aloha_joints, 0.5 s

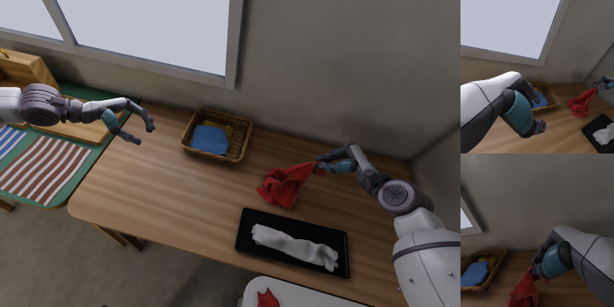R joints 102 68 -81 92 113 -29 18, 820 -330 195, 5 69 -73, 100 1 9, 0, tips 21 46 155, 30 63 155, 6 60 154. L joints 102 82 -86 129 70 -21 75, 616 204 221, 3 -78 -63, -100 -4 0, 42, tips 21 -27 153, 30 -90 154, 5 -89 155. Torso joints 408. Base. Camera 319 -219 777, 54 22 -81, 46 -88 7
[1.780, 1.440, -1.507, 2.254, 1.223, -0.369, 1.302, 0.35, 0.021, -0.027, 0.153, 0.030, -0.090, 0.154, 0.005, -0.089, 0.155, 1.775, 1.193, -1.407, 1.611, 1.979, -0.515, 0.306, 0.00, 0.021, 0.046, 0.155, 0.030, 0.063, 0.155, 0.006, 0.060, 0.154, 0.408, 0.000, 0.000, 0.000]

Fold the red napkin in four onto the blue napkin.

[1.779, 1.439, -1.507, 2.254, 1.221, -0.370, 1.304, 0.35, 0.021, -0.027, 0.153, 0.030, -0.090, 0.154, 0.005, -0.089, 0.155, 1.940, 1.213, -1.462, 1.746, 1.730, -0.611, 0.548, 0.00, 0.022, 0.059, 0.151, 0.029, 0.056, 0.152, 0.006, 0.058, 0.153, 0.408, 0.000, 0.000, 0.000]
